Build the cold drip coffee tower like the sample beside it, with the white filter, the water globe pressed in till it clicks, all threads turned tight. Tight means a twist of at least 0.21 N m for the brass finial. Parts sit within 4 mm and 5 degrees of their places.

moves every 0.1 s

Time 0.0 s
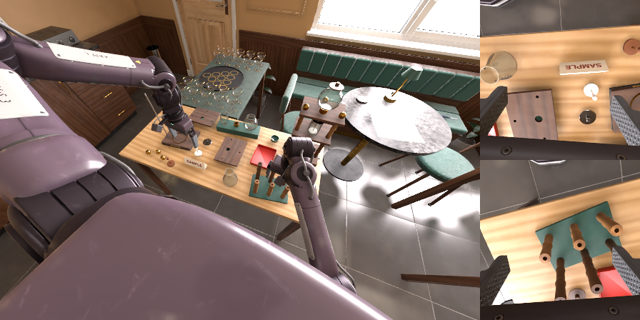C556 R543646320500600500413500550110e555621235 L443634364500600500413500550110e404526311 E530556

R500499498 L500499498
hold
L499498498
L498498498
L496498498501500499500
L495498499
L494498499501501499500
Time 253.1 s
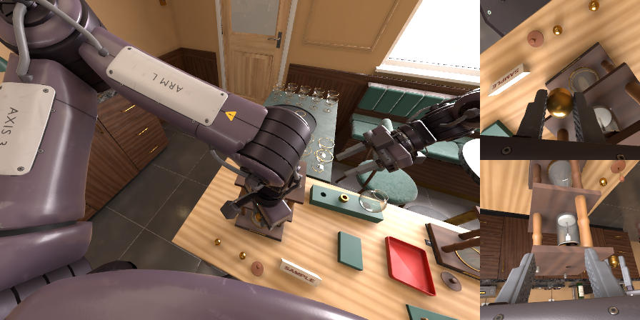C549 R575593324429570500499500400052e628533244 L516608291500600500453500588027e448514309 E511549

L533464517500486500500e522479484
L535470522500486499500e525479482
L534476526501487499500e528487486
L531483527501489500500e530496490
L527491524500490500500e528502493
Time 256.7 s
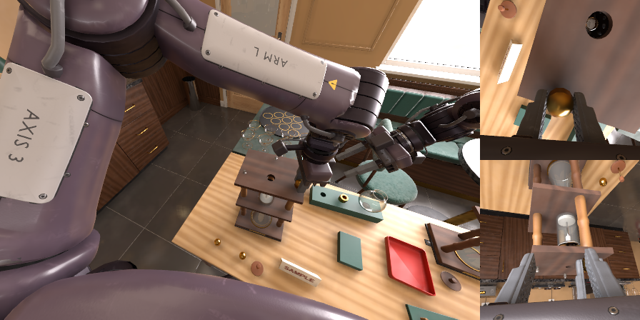C549 R575593324429570501499500400052e627533245 L544600312500600500515500599027e472505297 E511549

L498501499501557500500
L498501499501557500500e507488484
L499501499500557500500
L499501499500557500500
L498501499500556500500
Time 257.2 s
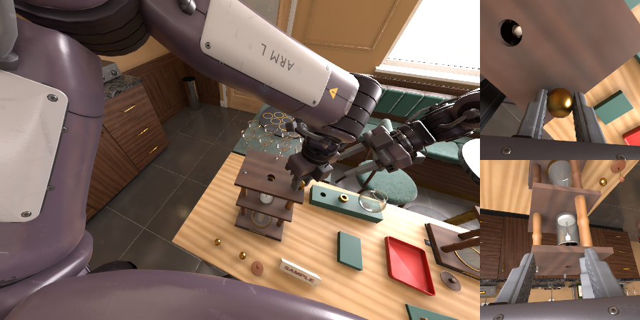C549 R575593324429570501499500400052e627533245 L544600312500600500595500532027e474498289 E511549

L498501499500556500500e506496491
L498501499500556500500e503501499
L498501499500557500500e502503502
L499501499500557500500e503503501
L499501499500557500500e503502501
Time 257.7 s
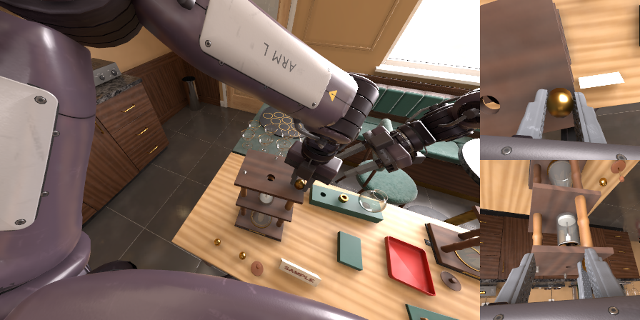C549 R575593324429570501499500400052e627533245 L544600312500600500572500431027e475497286 E511549

L499501499500556500500e503502501
L499501499500556500500e502502501
L499501499500557500500e502503502
L499501499500557500500e502502502
L499501499500557500500e503502501
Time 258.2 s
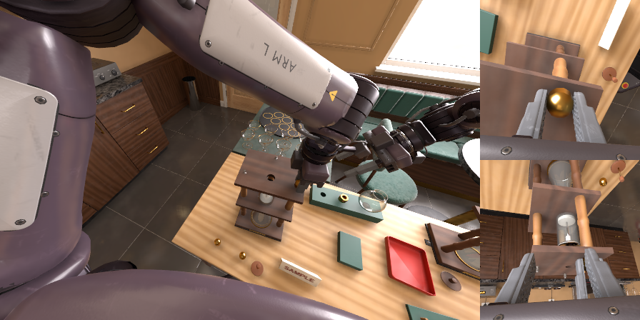C549 R575593324429570501499500400052e627533245 L544600312500600500472500404027e475497286 E511549

L499501499500557500500e503502500
L499501499500556500500e503502500
L499501499500552500500e503502501
L499501499500532500500
L498501499500511500500
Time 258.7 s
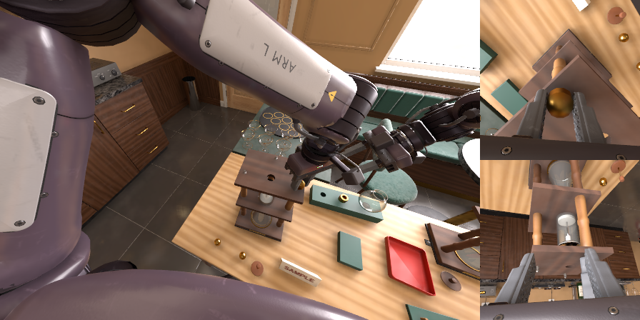C549 R575593324429570501499500400052e627533245 L544600312500600500406500465027e475496286 E511549

hold
hold
L499501499500500500511
hold
hold
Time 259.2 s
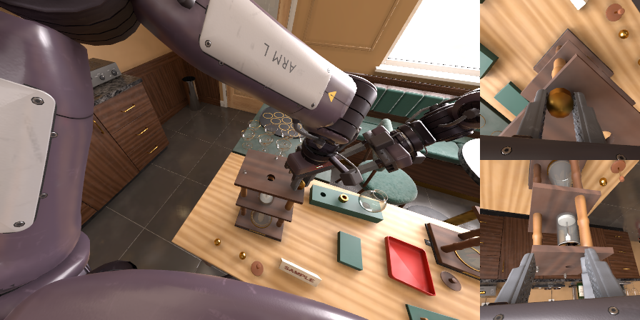C549 R575593324429570501499500400052e627533245 L544600312500600500406500467027e475496285 E511549

hold
hold
hold
L498499499500495500500
L498499498500476500500
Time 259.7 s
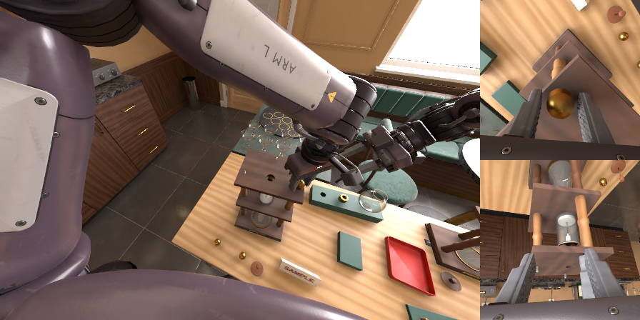C549 R575593324429570501499500400052e627533244 L544601312500600500407500464038e475497285 E511549

L498499499500455500500
L499499500500446500500
L499499500501445500500
L499500499501445500500
L499499498500445499500
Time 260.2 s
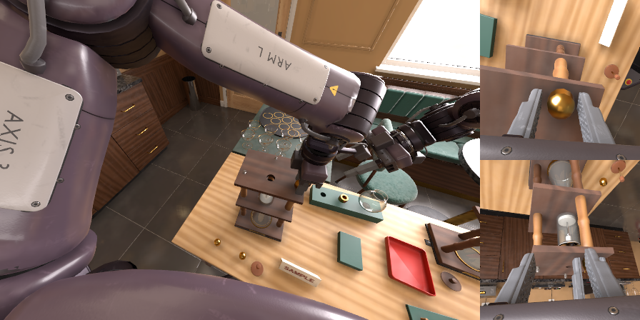C549 R575593324429570501499500400052e627533244 L544601312500600500488500401038e473502294 E511549

L498499498500444499500
L498499499500444500500
L499499499500445500500
L499500499500445500500
L499500499500445500500
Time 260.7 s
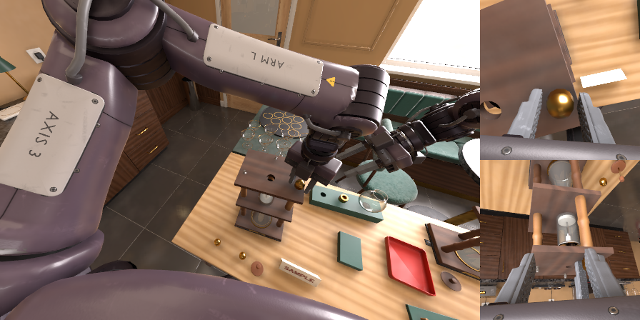C549 R575593324429570501499500400052e627533244 L544601312500600500581500442038e471511302 E511549

L499499499500445500500e503507504
L498499499500444500500e503501499
L498499498500445500500e503500498
L498499498500445500500e503501500
L499499499500444500500e503502501
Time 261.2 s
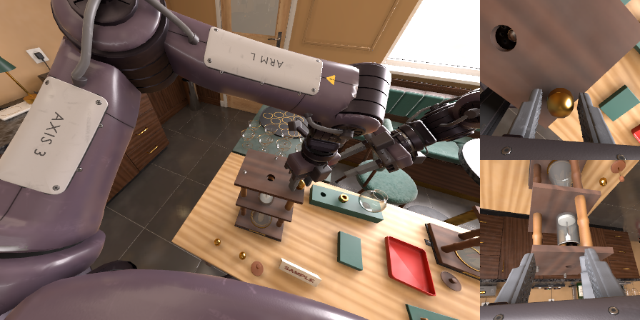C549 R575593324429570501499500400052e627533244 L544601312500600500590500544038e470512303 E511549

L499500499500444500500e503501499
L498500499500445500500e503499498
L498499499500445500500e502501500
L499499499500444500500e502501500
L499499499500444500500e503501499
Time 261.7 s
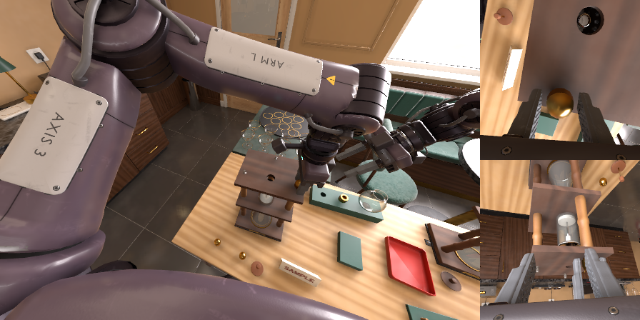C549 R575593324429570501499500400052e627533244 L544601312500600500505500600038e471512303 E511549

L498499499500448500462e502501500
L498499499500468500500
hold
hold
hold
hold
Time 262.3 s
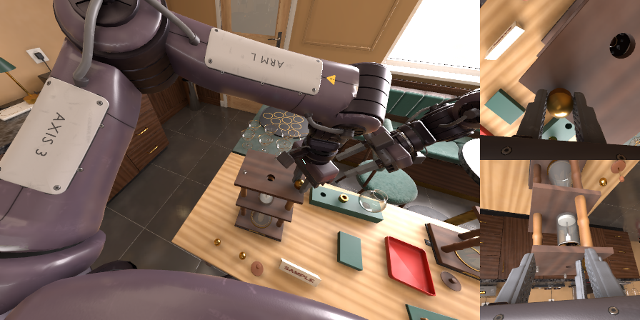C549 R575593324429570501499500400052e627533244 L544600312500600500467500594027e471512303 E511549

L499499499500504500500
L499500499500524500500
L499500499500545500500e503489490
L499500499500555500500
L499500499500557500500
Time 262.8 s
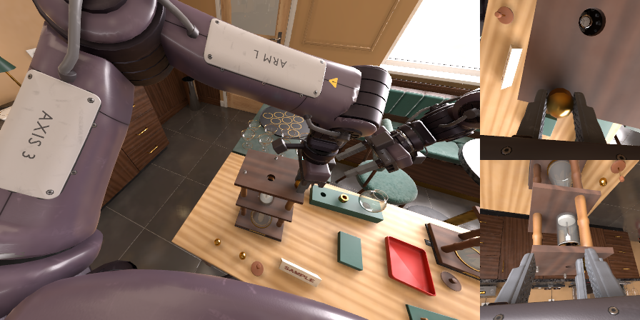C549 R575593324429570501499500400052e627533244 L544600312500600500524500597027e471508300 E511549

L499500499500556500500e504487487
L499500499500556500500
L499500499500557500500
L499500499500557500500e506488484
L499500499500557500500
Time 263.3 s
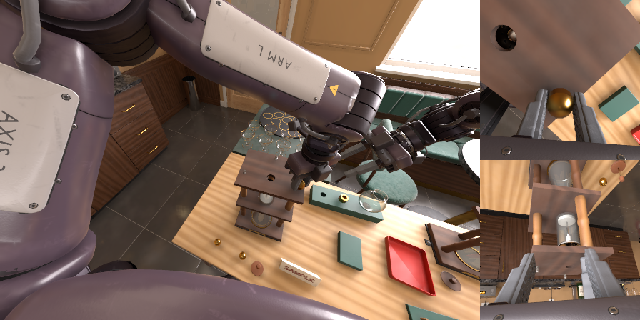C549 R575593324429570501499500400052e627533244 L544601312500600500597500523027e473501292 E511549

L499500499500556500500
L498500499500556500500
L498500499500557500500e505495490
L498500499500556500500e504499496
L498500499500556500500e503501500
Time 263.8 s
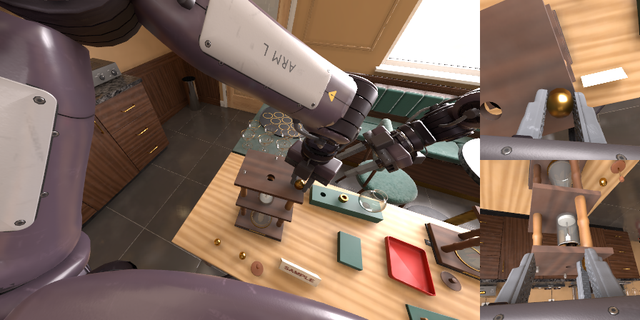C549 R575593324429570501499500400052e627533245 L544601312500600500566500425027e475497286 E511549

L498500499500557500500e503502501
L498500499500557500500e502502501
L498500499500556500500e502503503
L498500499500556500500e502503503
L498500499500557500500e503503501
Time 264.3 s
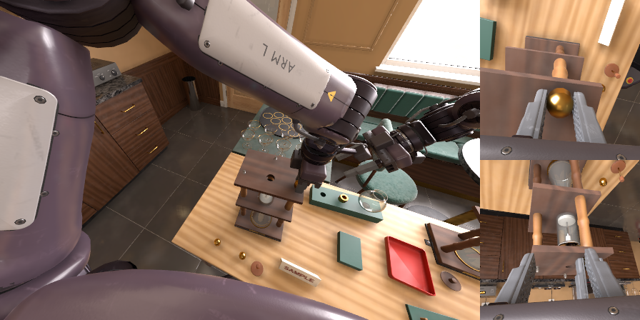C549 R575593324429570501499500400052e627533245 L544601312500600500464500407027e474497286 E511549

L498500499500557500500e503502500
L498500499500557500500e503501500
L498500499500556500500e504501500
L499500499500556500500
L499500499500553500500e505500495
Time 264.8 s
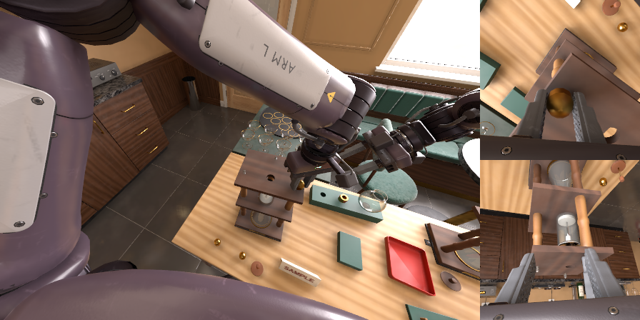C549 R575593324429570501499500400052e627533244 L544601312500600500401500489027e475496284 E511549

L499500499500533500500
hold
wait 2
L498499499500500500511
hold
hold
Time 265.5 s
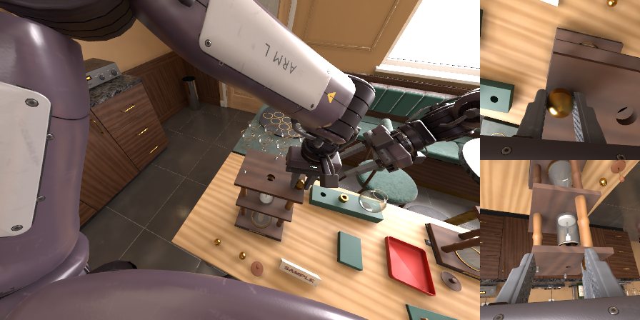C549 R575593324429570501499500400052e627533244 L544601312500600500402500518027e475495284 E511549

hold
hold
hold
L499500499500487500500
L499500499500464500500
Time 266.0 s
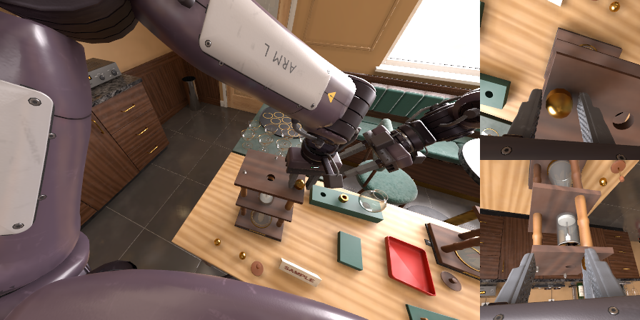C549 R575593324429570501499500400052e627533245 L544601312500600500400500502038e475496285 E511549

L499500500501449500500
L499499500501444500500
L499499499500443499500
L499499498500443499500
L498500499500444500500
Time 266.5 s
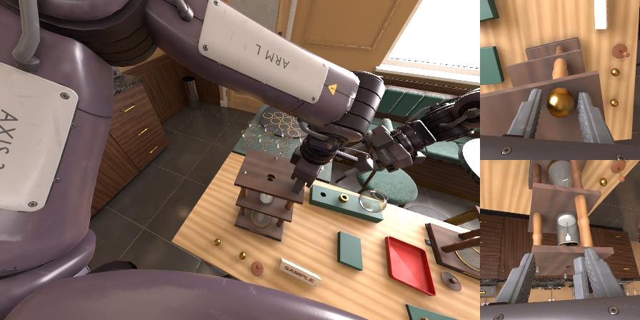C549 R575593324429570501499500400052e627533244 L544600312500600500451500413038e472502293 E511549

L498500499500444500500
L499499499500444500500
L499499499500444500500
L499500499500444500500
L499500499500444500500
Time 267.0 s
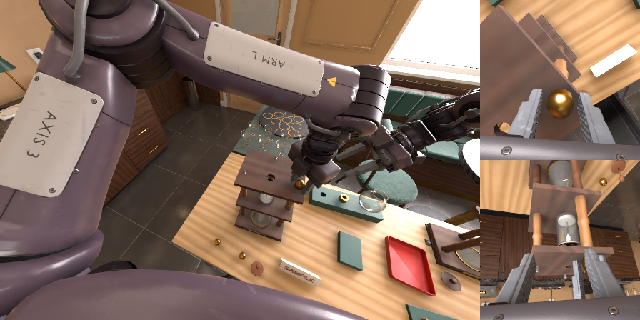C549 R575593324429570501499500400052e627533244 L544601312500600500555500416038e471510301 E511549

L498499499500443500500e502509506
L498499499501443500500e502503501
L498499498501444500500e503500499
L499500498500444500500e503501500
L499500499500444500500e503503501
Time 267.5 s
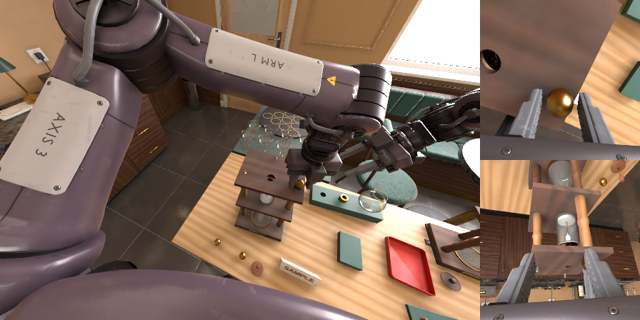C549 R575593324429570501499500400052e627533244 L544601312500600500600500510038e471512303 E511549

L499500499500443500500e502501499
L499499499500443500500e502499498
L498499499500443500500e502501500
L498499499500444500500e501501500
L498499499500444499500e501501500
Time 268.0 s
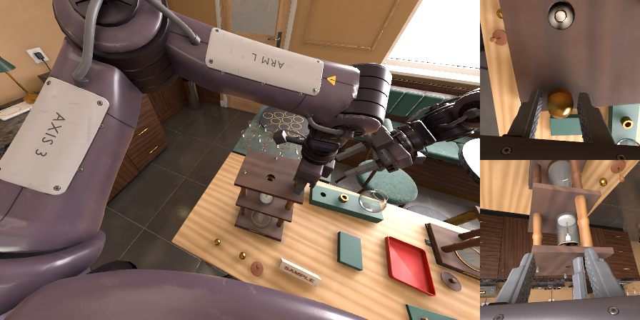C549 R575593324429570501499500400052e627533244 L544601312500600500538500593038e471512303 E511549

L499499499500444500500e502502501
L499500499500443500500e503500499
L499500499500456500462
L498499499500480500500
hold
